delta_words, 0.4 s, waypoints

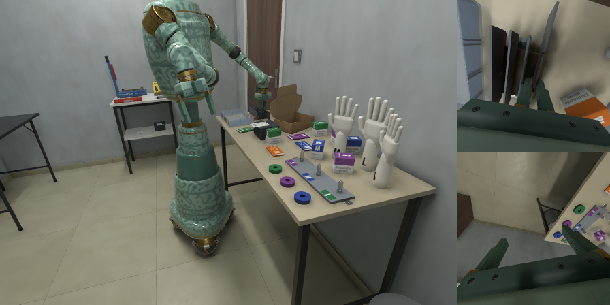R -111 242 831, 26 94 -22, 66 0 75, 110. L 221 473 1697, 0 100 0, 97 0 26, 14. Base. Camera 525, -2 43 90, 100 5 0

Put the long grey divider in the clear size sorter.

R right 0 L right 0 close 14 B500500500
